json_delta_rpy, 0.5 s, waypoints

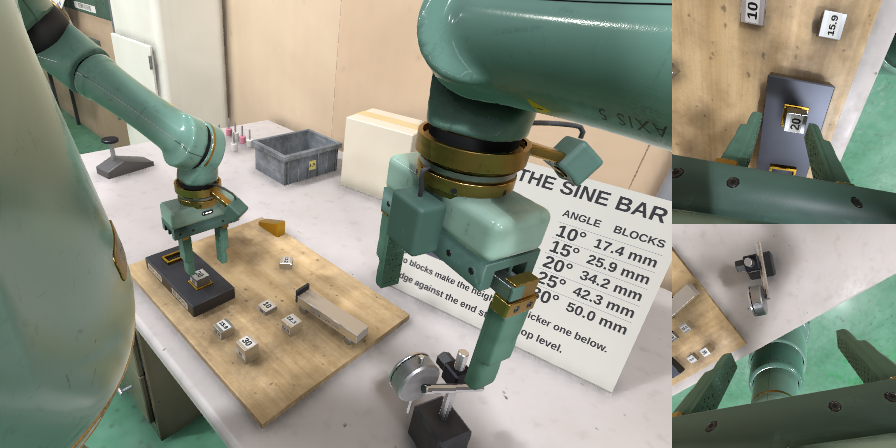R 359 -120 286, 0 0 -100, 0 -100 0, 110. L 258 309 80, 1 1 -100, -97 -25 -1, 48. Camera 160 -308 514, 43 75 -50, 89 -45 8

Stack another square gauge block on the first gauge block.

{"right": {"position": {"x": 0.5, "y": 0.0, "z": -0.2}}, "left": {"position": {"x": 140.5, "y": 36.8, "z": -1.0}, "rotation": {"roll": 0.0, "pitch": 0.3, "yaw": -33.0}}}
